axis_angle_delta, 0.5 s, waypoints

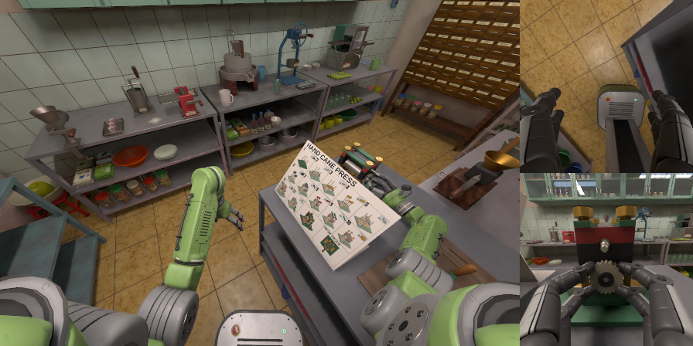R 631 -483 74, 88 48 0, 48 -88 1, 28, tips 20 -21 145, 18 22 145, -18 20 144, -18 -20 145. L 433 148 34, 0 0 -100, 0 -100 0, 126, tips 18 74 147, 18 -74 147, -18 -74 147, -18 74 147. Base. Camera 110 -3 656, 69 1 -72, 1 -100 0

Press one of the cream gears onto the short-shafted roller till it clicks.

right position: -0.3 0.0 0.0; rotation: -0.53 0.06 0.84 0.3; gripper: 1.3; thumb: -0.2 2.8 -1.4; index: 0.0 -4.2 -2.3; middle: 0.0 -3.9 -2.2; ring: 0.0 3.9 -2.2
left position: 0.2 0.1 -0.1
base: 0.0 0.0 0.0
